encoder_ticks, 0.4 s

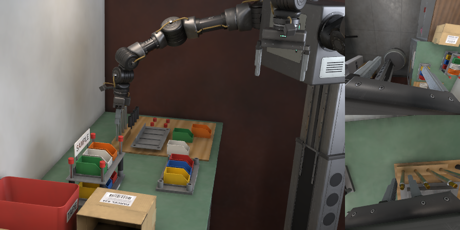R joints 76 34 -115 43 -53 11 -52, 627 -476 137, 10 -4 -99, -36 -93 0, 30. L joints 152 49 -133 125 -76 35 -155, 400 370 546, 0 0 -100, 76 -65 0, 110. Torso joints 919. Base. Camera 1140 1410 840, -36 -87 -33, -93 37 4
2911,2430,737,2533,1448,2174,1458,30,3775,2606,529,3468,1183,2441,282,110,919,0,0,2048

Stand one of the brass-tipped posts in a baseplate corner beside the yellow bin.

2912,2430,736,2533,1446,2175,1458,0,3775,2606,529,3468,1183,2441,282,110,919,0,0,2048
